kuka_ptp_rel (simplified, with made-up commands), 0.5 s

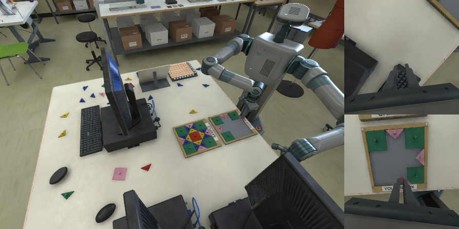R joints 88 -1 -94 107 -94 86 -39, 434 131 74, 1 0 -100, -54 -84 0, 11. L joints 87 56 -89 79 89 -88 -43, 661 478 89, 0 0 -100, -91 -41 0, 26. Torso joints 589. Base. Camera 1306 369 959, -42 -50 -76, -77 64 0

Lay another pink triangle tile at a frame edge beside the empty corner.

R: PTP_REL {A1 -2.40, A2 -1.19, A3 -1.95, A4 -1.46, A5 -2.36, A6 -1.47, A7 1.37}
R: GRIP(6.9)
